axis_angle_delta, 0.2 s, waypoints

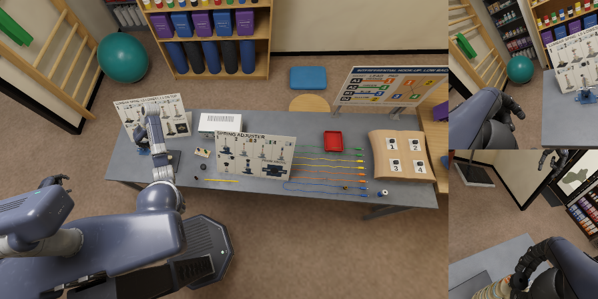R 522 -78 293, -2 1 -100, -9 100 1, 20, tips 15 28 124, 24 64 125, 6 63 125, -10 43 56, -22 42 51. L 423 332 343, 17 -26 -95, -98 0 -17, 30, tips 15 -16 124, 15 -78 125, 7 -43 74, -10 -40 66, -21 -39 59. Base. Camera -120 -440 1305, 42 0 -91, -30 -94 -14

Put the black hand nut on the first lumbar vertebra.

right position: -0.1 0.0 -0.6; rotation: -0.38 -0.65 -0.66 0.8; gripper: 0.6; thumb: 0.1 1.1 -0.2; index: -0.1 -0.7 -0.2; middle: 0.0 -0.6 -0.2; ring: 0.0 0.0 0.0; little: 0.1 -0.1 0.0
left position: 0.0 0.0 0.0; rotation: -0.99 0.14 0.09 0.1; gripper: 3.0; thumb: 0.0 0.0 0.0; middle: 0.0 0.0 0.0; ring: 0.0 0.0 0.0; little: 0.1 0.0 -0.1
base: 0.0 0.1 0.1
